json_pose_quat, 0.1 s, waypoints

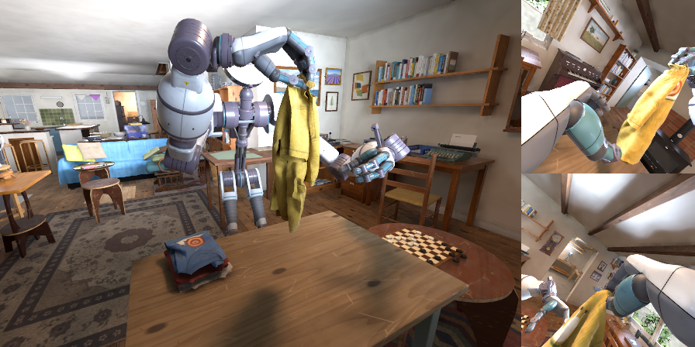R 871 -63 1368, 17 72 -67, 15 66 74, 0, tips 20 53 152, 31 68 155, 6 68 154. L 829 131 1122, -13 -93 -34, -97 19 -15, 79, tips 21 -8 153, 30 -107 154, 6 -108 155. Base. Camera 1388 -336 1308, -92 30 -27, 31 95 -2
{"right": {"position": [0.871, -0.063, 1.368], "rotation": [0.046, 0.103, 0.909, 0.402], "gripper": 0.000, "thumb": [0.020, 0.053, 0.152], "index": [0.031, 0.068, 0.155], "middle": [0.006, 0.068, 0.154]}, "left": {"position": [0.829, 0.131, 1.122], "rotation": [0.401, 0.488, -0.658, 0.410], "gripper": 0.079, "thumb": [0.021, -0.008, 0.153], "index": [0.030, -0.107, 0.154], "middle": [0.006, -0.108, 0.155]}, "base": [0.000, 0.000, 0.000]}

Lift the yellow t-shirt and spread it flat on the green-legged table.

{"right": {"position": [0.870, -0.062, 1.368], "rotation": [0.030, 0.076, 0.913, 0.400], "gripper": 0.001, "thumb": [0.023, 0.066, 0.148], "index": [0.030, 0.057, 0.151], "middle": [0.006, 0.063, 0.152]}, "left": {"position": [0.837, 0.123, 1.132], "rotation": [0.427, 0.489, -0.640, 0.411], "gripper": 0.081, "index": [0.030, -0.109, 0.154], "middle": [0.006, -0.109, 0.155]}}
